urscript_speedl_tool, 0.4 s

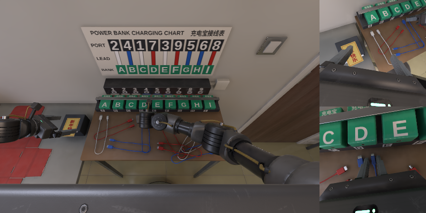R -76 751 435, -8 82 57, 99 0 14, 21. L -440 602 305, 35 79 50, 82 0 -58, 110. Base. Head 0 56. Camera 770, 0 83 56, 100 0 0

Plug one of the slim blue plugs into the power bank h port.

speedl(in_tool([-0.003, -0.001, 0.002, 0.00, 0.00, 0.00]), a=5) # right
rq_move(254) # right
speedl(in_tool([0.000, 0.000, 0.000, 0.00, 0.00, 0.00]), a=5) # left
rq_move(0) # left
set_base([0.000, 0.000, 0.000])
set_head([0.00, 0.00])
